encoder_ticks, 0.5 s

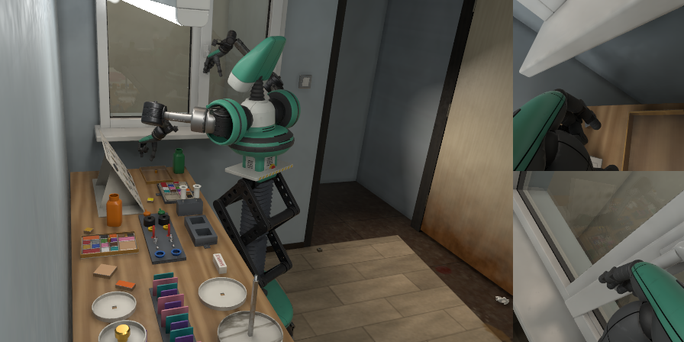R joints 108 44 -56 94 74 -108 43, 496 -200 522, 0 0 -100, 100 -1 0, 96, tips 15 -12 123, 21 106 124, 4 106 125, -13 107 122, -28 104 102. L joints 97 36 -117 94 46 -63 84, 582 172 100, 3 16 -99, -99 -15 -6, 31, tips 15 -15 124, 15 -78 125, 7 -44 74, -10 -40 66, -21 -39 59. Torso joints 301. Base. Camera -1209 1582 933, 56 -74 -36, -77 -63 9
3277,2547,1405,3112,2889,821,2534,96,15,-12,123,21,106,124,4,106,125,-13,107,122,-28,104,102,3157,2459,722,3114,2566,1332,3000,31,15,-15,124,15,-78,125,7,-44,74,-10,-40,66,-21,-39,59,301,0,0,2048

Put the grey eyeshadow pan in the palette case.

3275,2546,1404,3107,2886,825,2529,96,15,-12,123,21,106,124,4,106,125,-15,115,118,-28,104,103,3176,2434,726,2881,2726,1422,2679,31,15,-15,124,15,-79,125,7,-43,73,-10,-40,66,-21,-39,59,301,0,0,2048
